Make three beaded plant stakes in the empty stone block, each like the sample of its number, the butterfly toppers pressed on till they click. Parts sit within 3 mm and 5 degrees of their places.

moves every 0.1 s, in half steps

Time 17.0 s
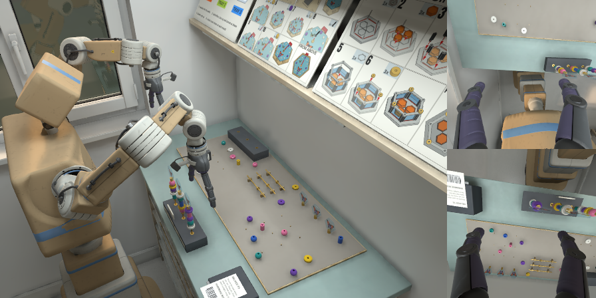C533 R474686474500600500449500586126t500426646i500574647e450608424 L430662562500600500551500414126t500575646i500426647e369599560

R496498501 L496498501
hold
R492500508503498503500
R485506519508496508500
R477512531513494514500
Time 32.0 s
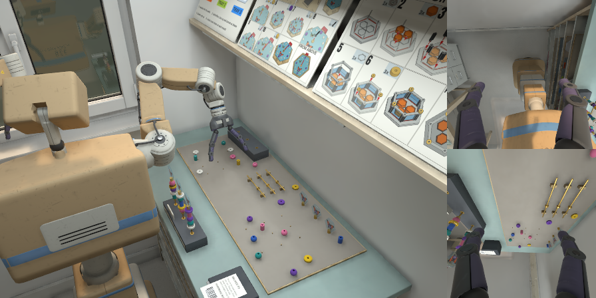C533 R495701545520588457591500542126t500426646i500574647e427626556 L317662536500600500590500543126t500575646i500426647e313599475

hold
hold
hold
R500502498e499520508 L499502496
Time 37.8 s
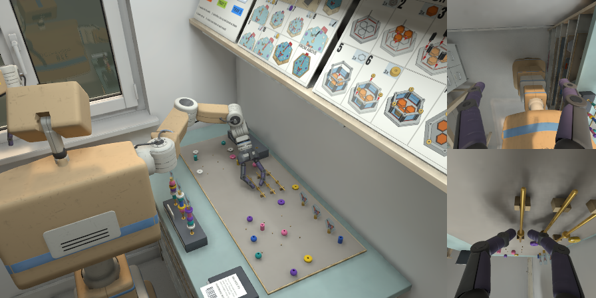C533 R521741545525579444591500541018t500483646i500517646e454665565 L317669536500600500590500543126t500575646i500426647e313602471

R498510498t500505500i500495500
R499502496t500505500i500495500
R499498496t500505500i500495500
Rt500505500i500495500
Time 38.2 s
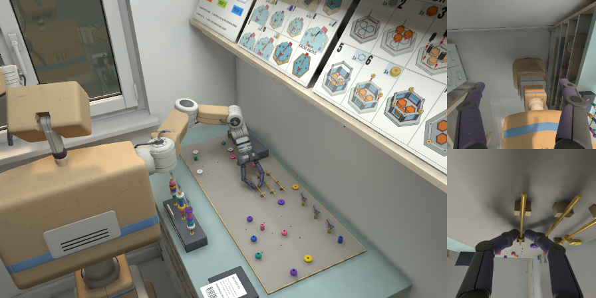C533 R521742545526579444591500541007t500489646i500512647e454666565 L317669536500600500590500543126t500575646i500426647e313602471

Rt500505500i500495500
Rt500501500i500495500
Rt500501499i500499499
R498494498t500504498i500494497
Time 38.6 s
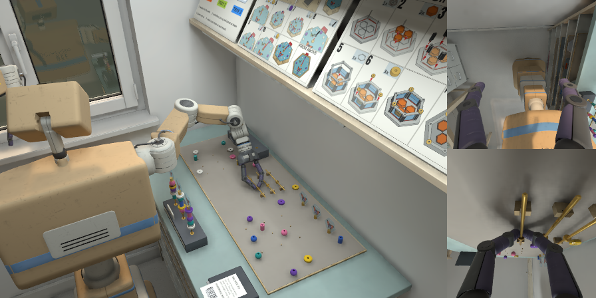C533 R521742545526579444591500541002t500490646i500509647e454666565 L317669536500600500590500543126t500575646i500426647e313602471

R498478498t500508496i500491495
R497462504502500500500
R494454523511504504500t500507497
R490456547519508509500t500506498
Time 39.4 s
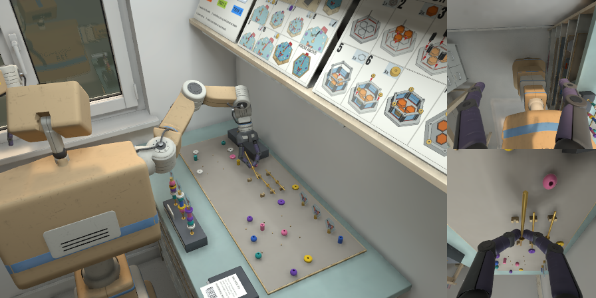C533 R517729566511593466595500530000t500492646i500509646e463646560 L317669536500600500590500543126t500575646i500426647e313602471

R483470578535512510500
R483472578535514510500
R483472578535514508500
R483472576535514508500
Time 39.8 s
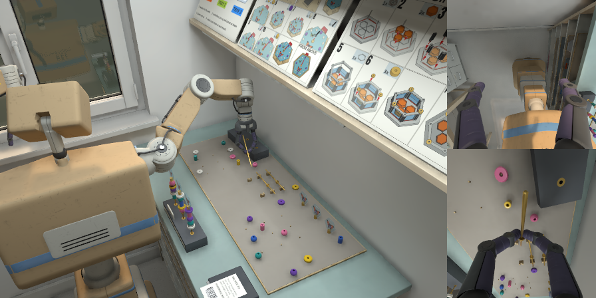C533 R513723585502599490598500520000t500492646i500509646e470638555 L317669536500600500590500543126t500575646i500426647e313602471

R481472578535514506500
R481474574535512506500
R481474576536512504500
R481474576536514504500
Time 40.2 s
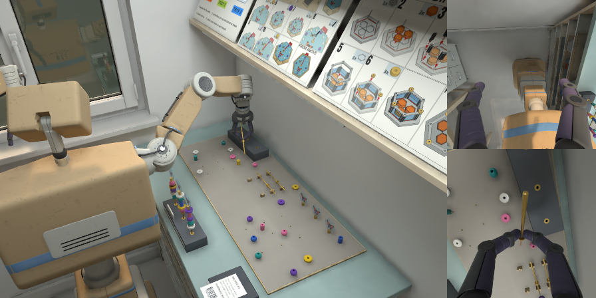C533 R509718603499599516599500510000t500492646i500509646e471635552 L317669536500600500590500543126t500575646i500426647e313602471

R481474576536514502500
R481474576536514502500
R479474578536514500500e487494504
R481476576536512500500
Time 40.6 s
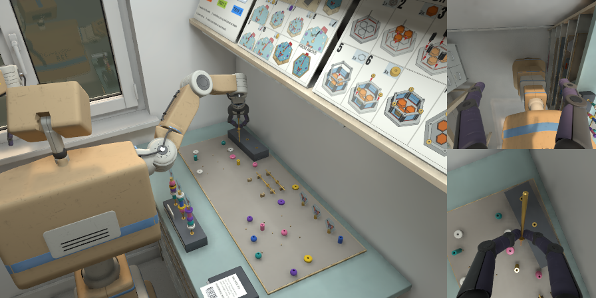C533 R505713622500591542600500499000t500492646i500509646e469633552 L317669536500600500590500543126t500575646i500426647e313602471

R481476574535512498500
R482478570533514497500
R483482564533512497500
R485488552531510497500
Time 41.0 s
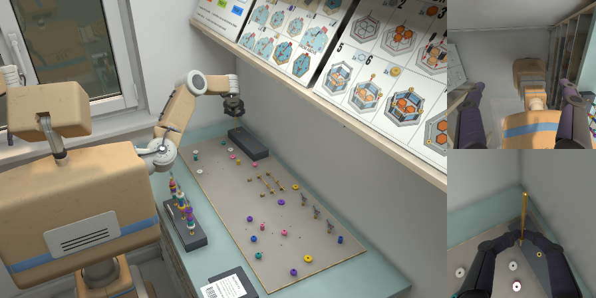C533 R502709636505580560600500491000t500492646i500509646e464633555 L316669536500600500590500543126t500575646i500426647e313602471

R491498539529510497500
R494506525525510496500
R500514510523510496500
R505518497519508495500
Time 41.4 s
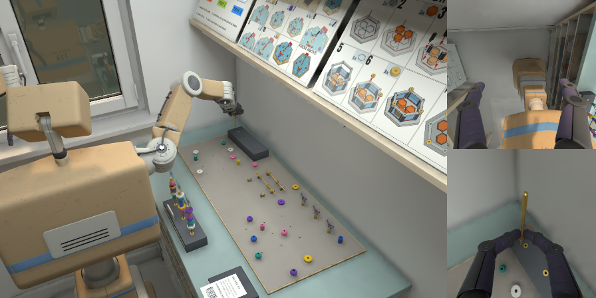C533 R502712643513566574599500483000t500492646i500509646e459636557 L317669536500600500590500543126t500575646i500426647e313602470

R503516492513504496500
R501510494508502499500e506510503
hold
hold
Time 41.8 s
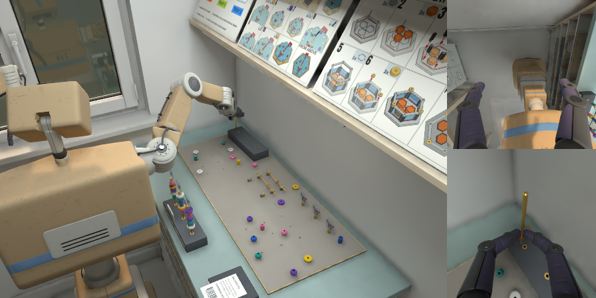C533 R503714643515562577598500481000t500492646i500509646e459637558 L317669536500600500590500543126t500575646i500426647e313602470

hold
hold
hold
R509504493502500498500
R517514493
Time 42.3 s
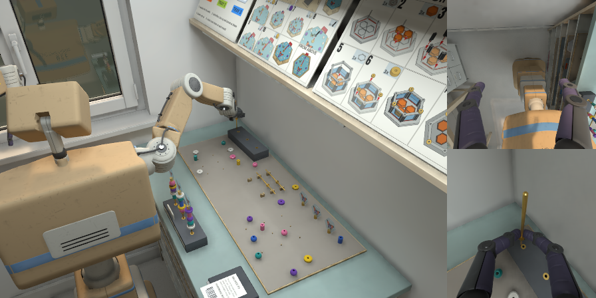C533 R504715643515561578598499481000t500492646i500509646e459638558 L316669536500600500590500543126t500575646i500426647e313602471

R513516494502500500500
R505514493
R501512494
R499510496
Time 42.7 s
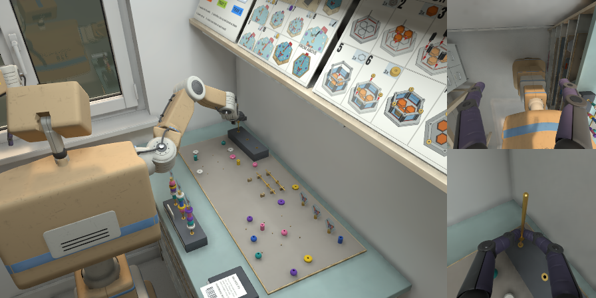C533 R505719642515561578598500481000t500492646i500509646e461641559 L317669536500600500590500543126t500575646i500426647e313602471

hold
R498498498
hold
hold
R499512494507500497500
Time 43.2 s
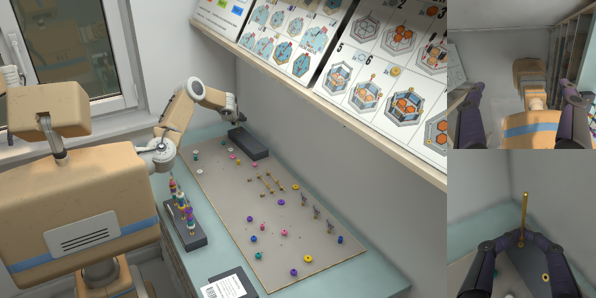C533 R505720642515561578598500481000t500492646i500509646e461642559 L317669536500600500590500543126t500575646i500426647e313602470

R499528494511500496500e488534512
R499528494509500497500e485538514
R497518493506500499500e488530510
R497508493504500499500
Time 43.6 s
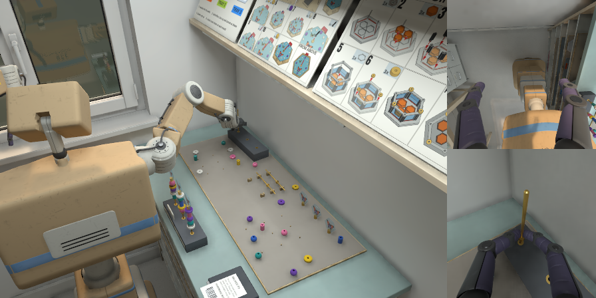C533 R505725642516556581598499481000t500492646i500509646e459648561 L317669536500600500590500543126t500575646i500426647e313602471

R499500496
hold
hold
Rt500505498i500494498
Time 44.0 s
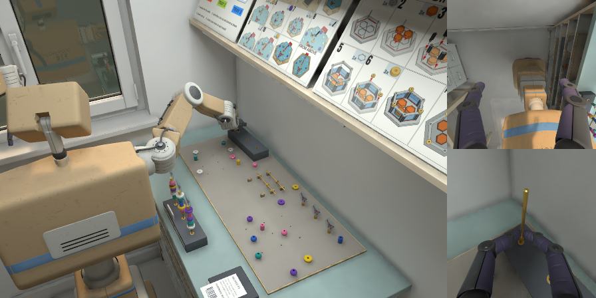C533 R505726642516554582598499481000t500492646i500509646e459649562 L317669536500600500590500543126t500575646i500426647e313603471

Rt500502499i500498499
R498496498t500499500i500501500
Rt500496500i500503500
Rt500495500i500505500
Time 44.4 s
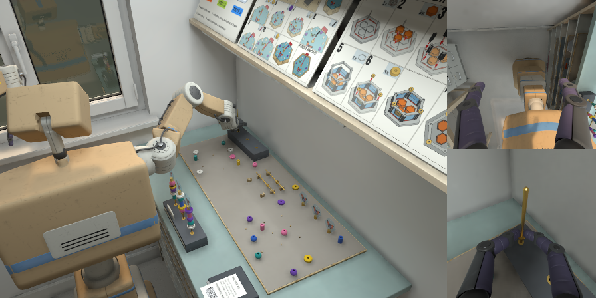C533 R505726642516555582598499481005t500489646i500511646e459649562 L317669536500600500590500543126t500575646i500426647e313603471

Rt500485500i500514500
Rt500487500i500512500
Rt500491500
hold
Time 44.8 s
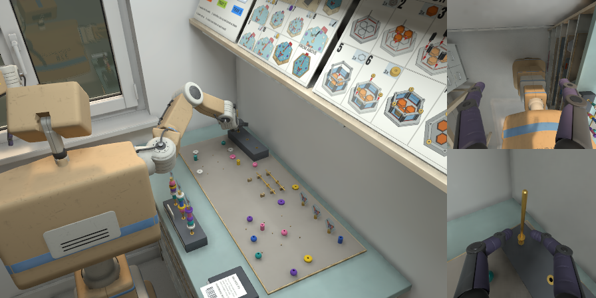C533 R505726642516555582598499481031t500476646i500523646e459648562 L317669536500600500590500543126t500575646i500426647e313603470

hold
R499494494
R498486477
R495478461
R494472442494498501500
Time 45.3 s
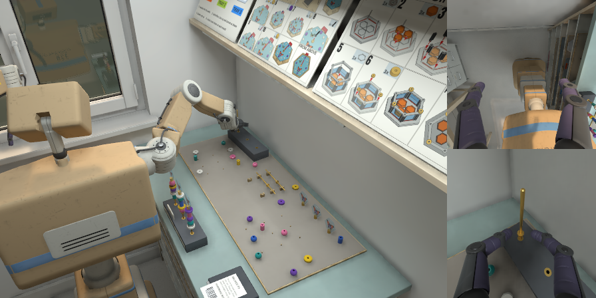C533 R505724638517555582598499481031t500476646i500524646e457645561 L317669536500600500590500543126t500575646i500426647e313603470

R498472429486496502500
R509480424478492500500e508466487
R517490426471488501500
R523496427465488500500
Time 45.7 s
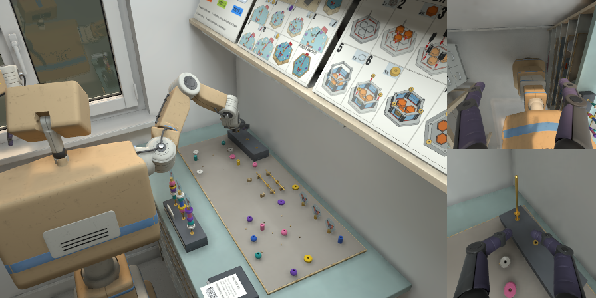C533 R506720623512566574599497487031t500476646i500524646e458637558 L317669536500600500590500543126t500575646i500426647e313602471

R524500431464488500500
R524500433464488498500
R524500431462488498500
R521500435464490498500
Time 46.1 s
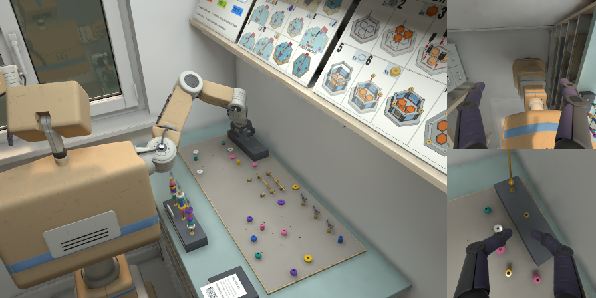C533 R511722608507584554600493496031t500476646i500524646e461636557 L317669536500600500590500543126t500575646i500426647e313602471

R524500433464490496500e515500494
R523502435465490494500
R523502435465490494500
R521502435465490492500
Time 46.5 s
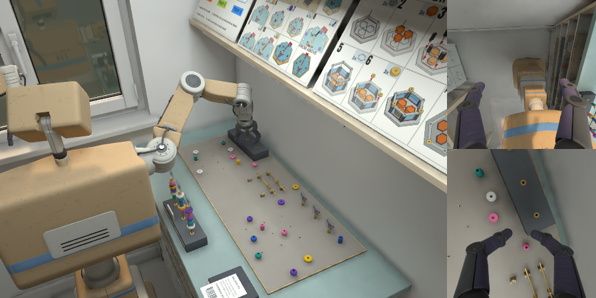C533 R516723593508595531599490506031t500476646i500524646e463637556 L317669536500600500590500543126t500575646i500426647e313602471

R522502433465490492500
R521502435465492492500
R521502435467492490500
R519502436467492488500
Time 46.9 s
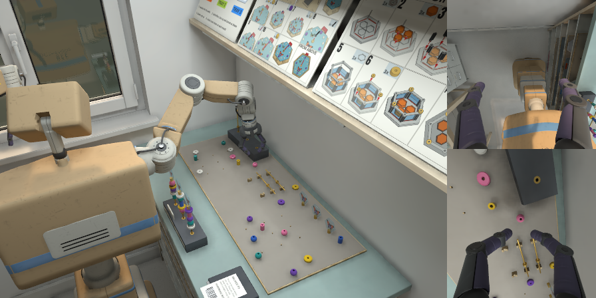C533 R521724579513599507598487516031t500476646i500524646e463640558 L317669536500600500590500543126t500575646i500426647e313602471

R519504436467492488500
R519504434467492488500
R522504433466492486500
R519506436468494486500e484536513
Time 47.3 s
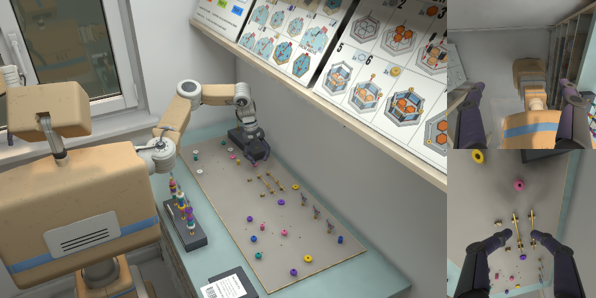C533 R526726564522596483595483526031t500476646i500524646e459647561 L317669536500600500590500543126t500575646i500426647e313602471

R518506440470494487500e482538513
R515508448472494487500e479546515
R512510453474496485500e478544510
R508514465478496488500e482548509
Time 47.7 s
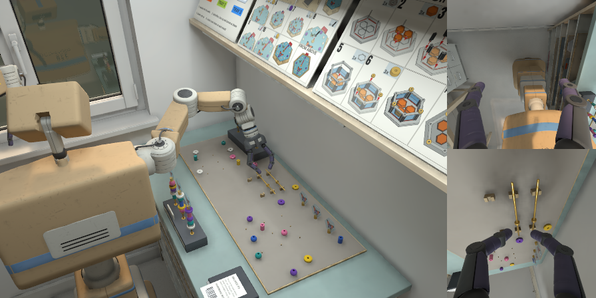C533 R530728554531589467592480533031t500476646i500524646e455656564 L317669536500600500590500543126t500575646i500426647e313603471

R504520474480496488500e482550509
R502524488482496489500e485542508
R499524496484498489500
R498516498489498492500
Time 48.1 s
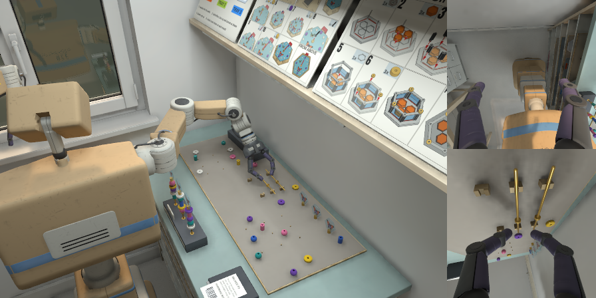C533 R531733549540579453589478539031t500476646i500524646e451665565 L317669536500600500590500543126t500575646i500426647e313603471

R498510498494498497500
R498504498
hold
R498496498500500498500
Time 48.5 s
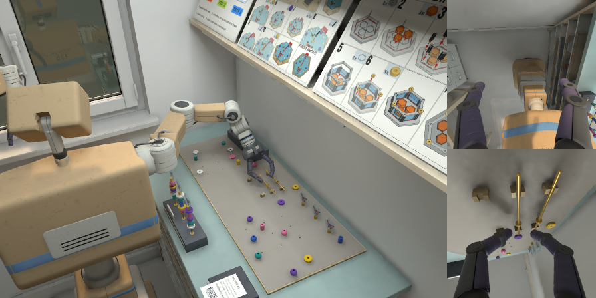C533 R531735549541577452589478541031t500476646i500524646e451668565 L317669536500600500590500543126t500575646i500426647e313603471

hold
hold
hold
R498508498t500505500i500496500
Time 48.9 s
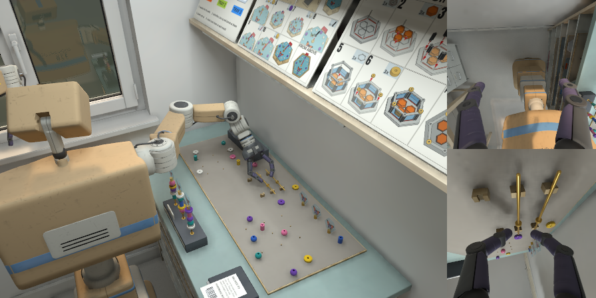C533 R531735549542577451588477541031t500476646i500524646e450668565 L317669536500600500590500543126t500575646i500426647e313603471

R500520498
R500526498t500505500
R498526498t500505500i500496500
R498516498t500505500i500496500
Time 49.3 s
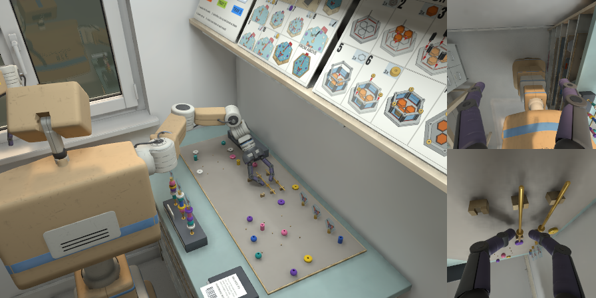C533 R531741550542577451589477540021t500482646i500520646e451671565 L317669536500600500590500543126t500575646i500426647e313603471

R499508496t500505500
R499502496t500505500i500496500
Rt500505500i500496500
Rt500505500i500496500
